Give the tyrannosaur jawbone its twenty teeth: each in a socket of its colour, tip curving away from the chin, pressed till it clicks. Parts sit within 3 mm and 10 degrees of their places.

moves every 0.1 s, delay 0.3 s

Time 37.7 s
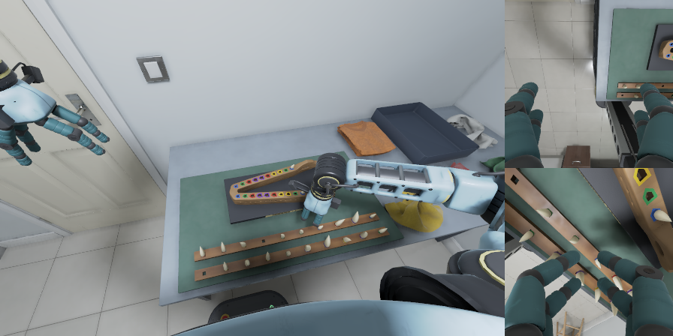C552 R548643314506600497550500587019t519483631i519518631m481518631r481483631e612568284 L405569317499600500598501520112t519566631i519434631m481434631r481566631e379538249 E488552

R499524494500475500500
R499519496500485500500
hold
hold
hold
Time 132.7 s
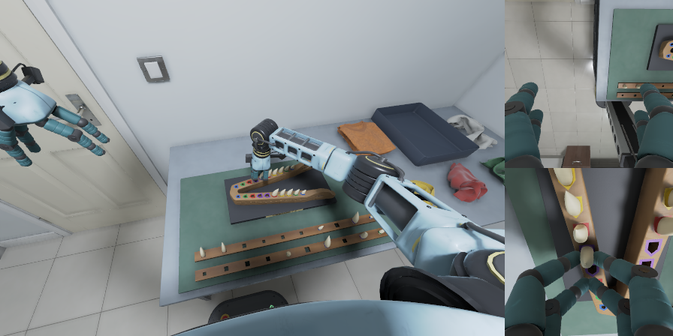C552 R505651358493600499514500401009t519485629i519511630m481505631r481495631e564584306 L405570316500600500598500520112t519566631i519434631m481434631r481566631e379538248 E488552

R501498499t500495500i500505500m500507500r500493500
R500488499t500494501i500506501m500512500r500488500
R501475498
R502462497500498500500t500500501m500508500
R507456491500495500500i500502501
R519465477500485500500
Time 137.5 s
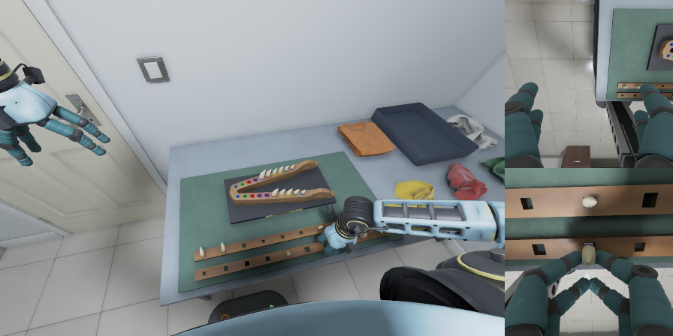C552 R564661294501600493598500519011t518487631i519513631m481506630r481494630e620563270 L405570317499600500598501520112t519566631i519434631m481434631r481566631e378538249 E488552

R429443552500556500500t500509496i500485493m500488494r500511494e463532553
R425455557500559500500t500510496i500484493m500487494r500513494
R424476559500560500500t500511496i500483493m500486493r500514493
R425498558500559500500
R431521555501556500500
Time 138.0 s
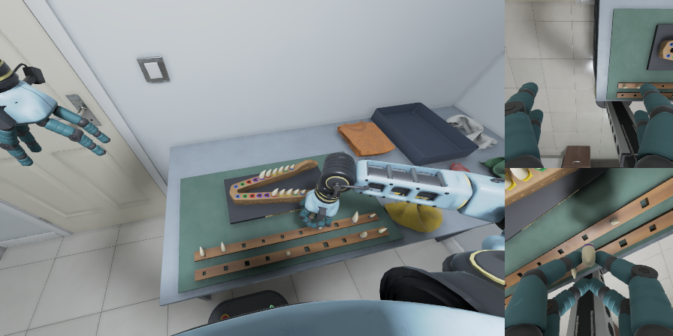C552 R542636310497600494592500461010t518487631i519513631m481506630r481495630e614568280 L404570317499600500598501520112t519566631i519434631m481434631r481566631e378538249 E488552

R440537549501550500500
R458539534502536500500
R476532519502521500500
R491519507502509501500
hold
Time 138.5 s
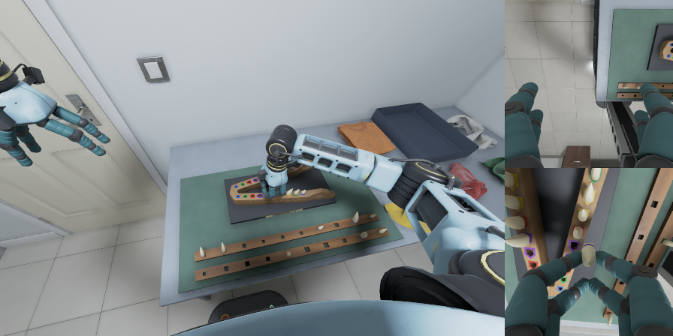C552 R513640335494600496533498406010t518487631i519513631m481506630r481495630e587582300 L405570317499600500598501520112t519566631i519434631m481434631r481566631e379538248 E488552

hold
hold
hold
R501500500501501500500
R502501500
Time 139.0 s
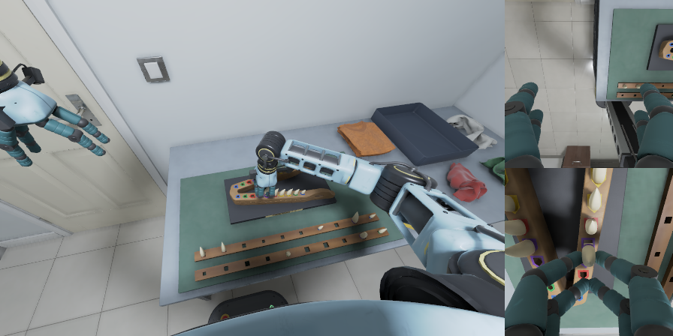C552 R509647338493600498521500402010t518487631i519513631m481506630r481495630e579586301 L405570317499600500598501520112t519566631i519434631m481434631r481566631e378538249 E488552

R502501500500502500500
R501502499500501500500
R501505499
R501508499
R501507499
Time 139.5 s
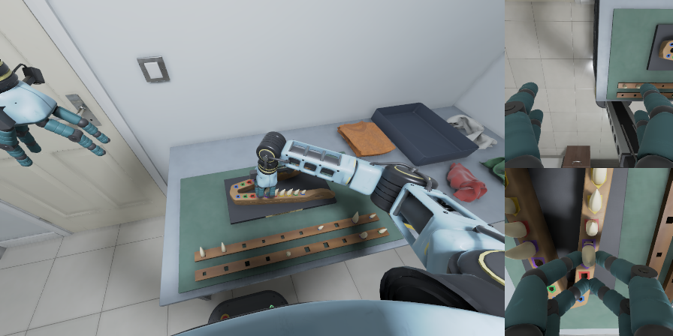C552 R509647338493600499520500402010t518487631i519513631m481506630r481495630e579586301 L405570317500600500598500520112t519566631i519434631m481434631r481566631e379538248 E488552

hold
hold
hold
hold
hold
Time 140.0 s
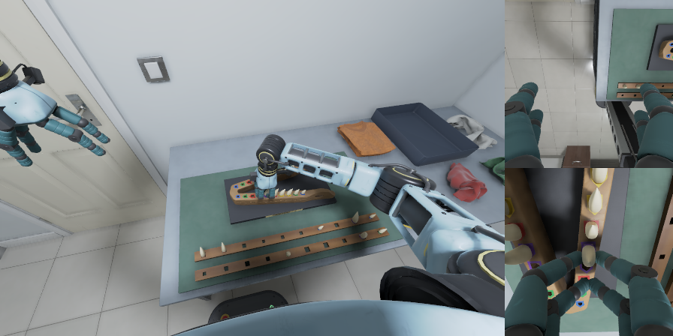C552 R509650338493600499519500402010t518487631i519513631m481506630r481495630e579587300 L405570317500600500598500520112t519566631i519434631m481434631r481566631e379538248 E488552

hold
R501498500
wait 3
R501503499t500512495i500479490m500483491r500517491
R501507499t500519491i500469482m500474483r500526483
R501511499t500521489i500466479m500471480r500529480
R501513499t500522489
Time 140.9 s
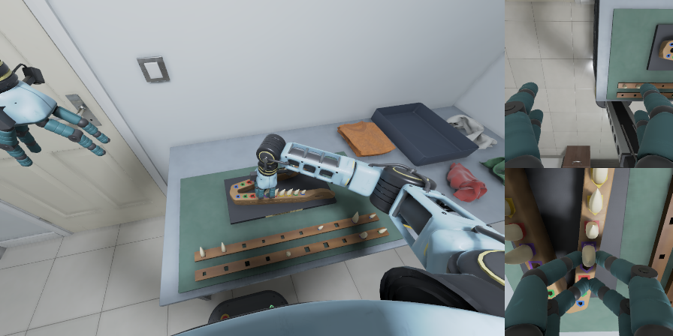C552 R509649338493600499519500402010t518487631i519513631m481506630r481495630e579587301 L405570317500600500598500520112t519566631i519434631m481434631r481566631e379538249 E488552

R501513499
R501516499i500467479
Rt500522489i500468480
R502513500
R502505499
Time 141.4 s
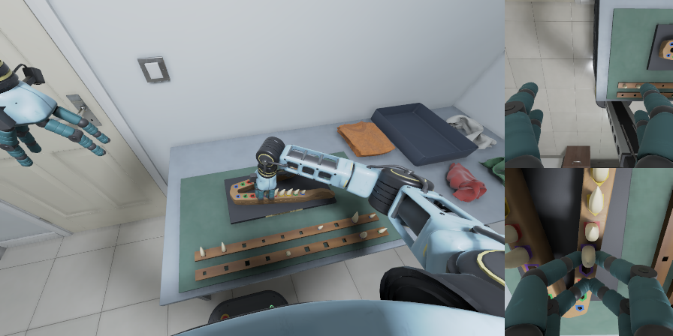C552 R509652339494600499519501402008t518488630i519512631m481505630r481495630e578588301 L405570317500600500598500520112t519566631i519434631m481434631r481566631e379539249 E488552

R502498499
R502496499
R502496499
hold
hold
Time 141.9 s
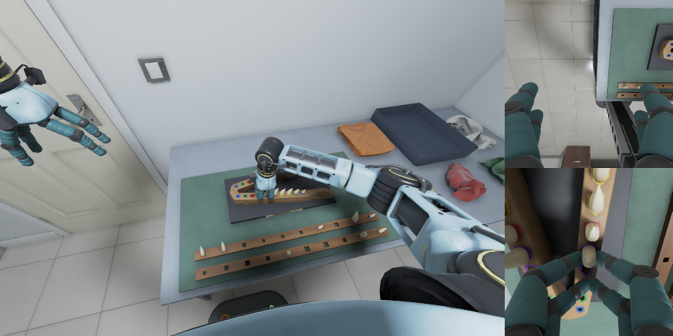C552 R509652339495600500520501402008t518488630i519512630m481505630r481495630e578588302 L405570317500600500598500520112t519566631i519434631m481434631r481566631e379539250 E488552

R501497499
hold
hold
R501499499
hold
hold
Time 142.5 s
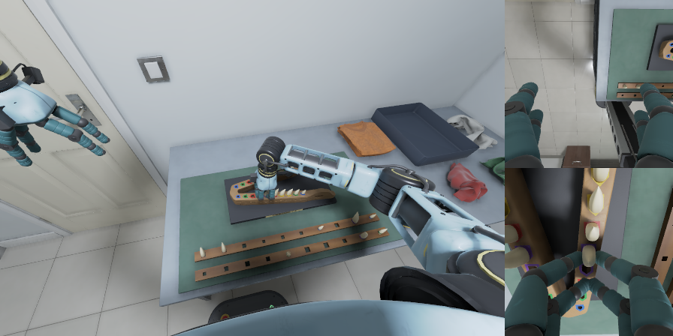C552 R509651338493600499520500402008t518488630i519513631m481505630r481495630e579588300 L405570317500600500598500520112t519566631i519434631m481434631r481566631e379538248 E488552

hold
R501499499
hold
Rm500472480r500528480
Rm500473480r500527480
Rt500516493i500475487m500481487r500519487
Rt500505498i500492497m500496497r500504497
R501498499t500499500i500501500m500505500r500495500
Rt500497500i500503500m500507501r500493501
Rt500497500i500503500
hold
R501497499t500495500i500505500m500509501r500491501
R501486499t500497500i500503500m500509501r500491501
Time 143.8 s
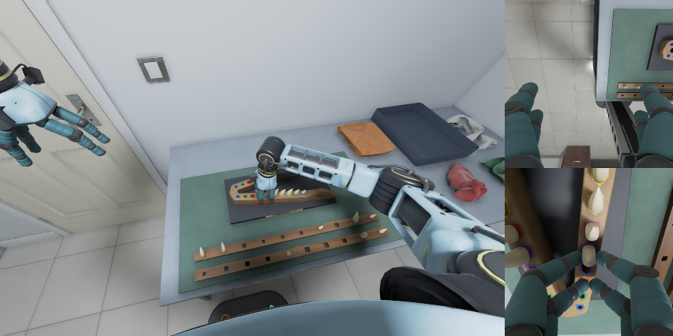C552 R509651338493600499520500402013t518486631i519515631m481509629r481492629e579588300 L405570317500600500598500520112t519566631i519434631m481434631r481566631e379538248 E488552

R503473499500499500500t500497500i500503500
R511461496500494500500r500496500
R524458492500487500500
R546467485500475500500
R566481479499465500500
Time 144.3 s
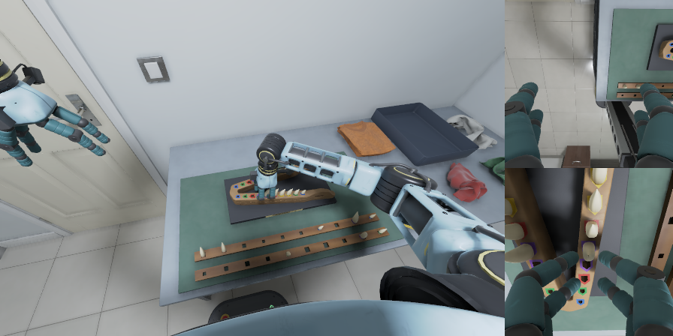C552 R509647338493600499520500402022t518481631i519519631m481519631r481481631e580586301 L405570317500600500598500520112t519566631i519434631m481434631r481566631e379538248 E488552

R582492475499457500500m500499500
R589498474499454499500
R592499474499452499500r500501500
R593502474499452499500
R593508475499451499500
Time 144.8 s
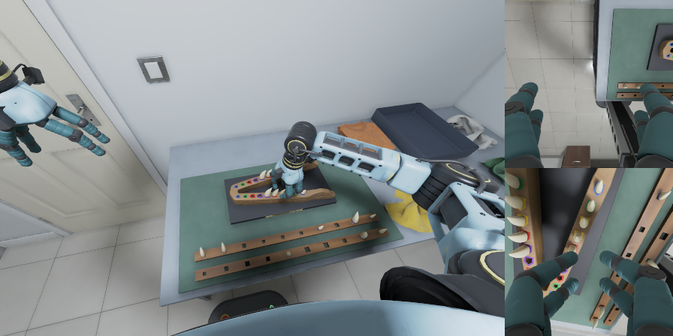C552 R529635332494600497555501416024t518480631i519520631m481521631r481479631e599577294 L405570317500600500598500520112t519566631i519434631m481434631r481566631e379538248 E488552

R593517476499452499500
R591531477499453499500
R584540480499457499500
R566539484500466499500
R545529489500476499500
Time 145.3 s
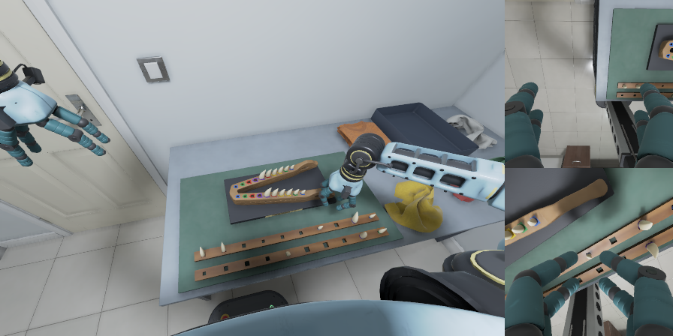C552 R569637322498600494596501473024t518480631i519520631m481520631r481480631e620558272 L405570317500600500598500520112t519566631i519434631m481434631r481566631e378538249 E488552

R524516494
hold
hold
R500499499500499500500
hold
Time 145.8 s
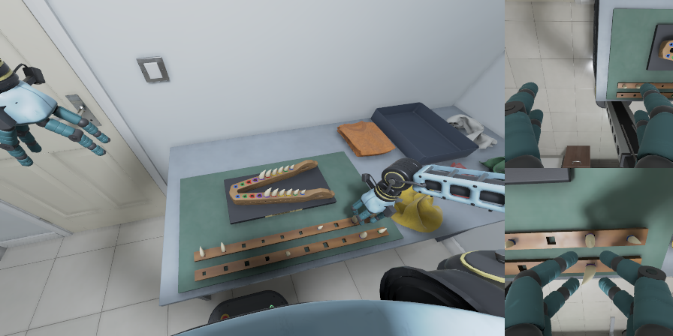C552 R595652316501600493598500520024t518480631i519520631m481520631r481480631e623551264 L404570317499600500598501520112t519566631i519434631m481434631r481566631e378538249 E488552

hold
hold
hold
hold
R498500499
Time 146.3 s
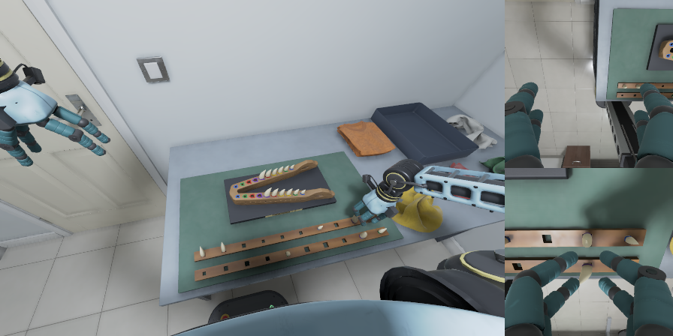C552 R596652316501600493598500521024t518480631i519520631m481520631r481480631e623551264 L404570317499600500598501520112t519566631i519434631m481434631r481566631e378538249 E488552

hold
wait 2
R499513498
R499525498501501500500i500499500m500499500
R499531498t500503499i500494498m500494498r500505498
R500527499t500499500i500499500m500499500r500500501
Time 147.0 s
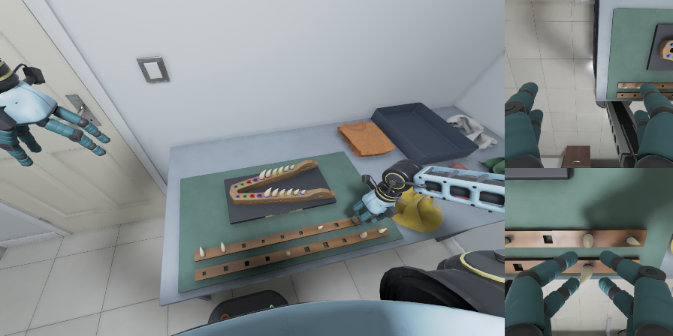C552 R596652316501600493598500521024t518480631i519520631m481520631r481480631e623552264 L405570317499600500598501520112t519566631i519434631m481434631r481566631e378538249 E488552

R500519499t500503499i500494498m500494498r500506498
R500512498t500503501i500497501m500497501r500502501
R500506498r500504501
R500502499t500503501i500498501m500498501
Rt500505500i500496500m500496500r500504500
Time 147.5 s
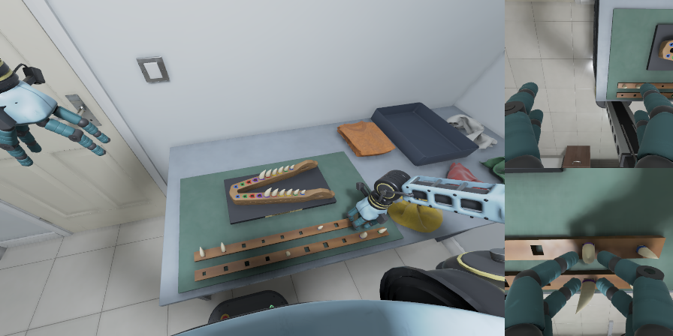C552 R595664315501600493598500521018t518482630i519516630m481516630r481484630e621558267 L404570317499600500598501520112t519566631i519434631m481434631r481566631e378538249 E488552

Rt500505500i500495500m500495500r500505500
Rt501500500i500500499m500495500r500505500
Ri500500499m500496500r500505500
Rt500499499m500495500r500505500
Rm500495500r500505500
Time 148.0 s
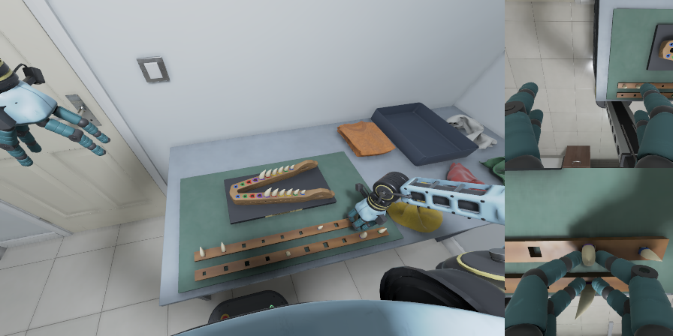C552 R596665315501600494598500521012t518486632i519514632m481511631r481489631e621559268 L404570317499600500598501520112t519566631i519434631m481434631r481566631e378538249 E488552

Rt500506498i500494498m500495497r500505497
Rt500509497i500489496m500491495r500509495
Rt500507498i500491497m500493496r500507496
R499498499i500491497
R499490499i500490497
